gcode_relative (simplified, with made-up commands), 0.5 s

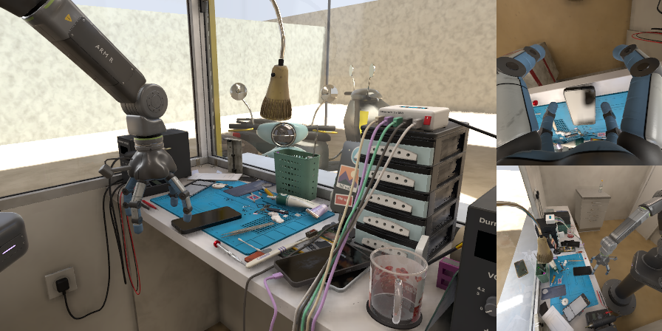R 374 268 55, 1 1 -100, 23 97 1, 131, tips 0 -74 147, 73 0 147, 0 73 147, -73 0 147. Camera 641 -450 361, -8 96 -26, 100 7 -3

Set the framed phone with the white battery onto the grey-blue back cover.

G91 G1 X14.8 Y53.3 Z6.8 A4.7 B0.8 C-48.0 S130.7
